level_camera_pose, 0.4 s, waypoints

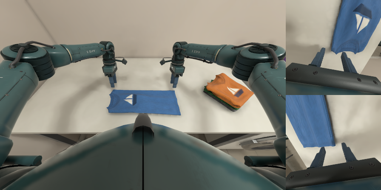R 197 440 437, 1 95 -31, 0 31 95, 50. L -188 439 440, 1 96 -29, 0 -29 -96, 50. Base. Head 0 52. Camera 1306, 0 79 62, 100 0 0
R549610359501595469500531595050 L453610360501596471500471404050 B500500500 E500500

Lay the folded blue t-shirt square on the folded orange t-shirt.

R549598356500600490500510600050 L453598356500600492500492400050
